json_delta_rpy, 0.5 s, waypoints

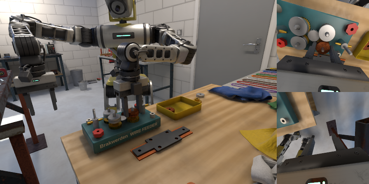R 502 -277 112, 0 0 -100, 50 -87 0, 58. L 500 30 80, 0 0 -100, -51 86 0, 43. Base. Camera 1008 39 327, -95 3 -32, 5 100 -5

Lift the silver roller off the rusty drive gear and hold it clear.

{"right": {"position": {"x": -9.0, "y": 56.1, "z": 3.0}, "rotation": {"roll": 0.0, "pitch": 0.1, "yaw": 0.0}}, "left": {"position": {"x": -2.4, "y": 3.8, "z": 46.8}, "grip": 0.30}, "base": {"forward": -0.3, "left": 0.0, "turn_left": 0.0}}
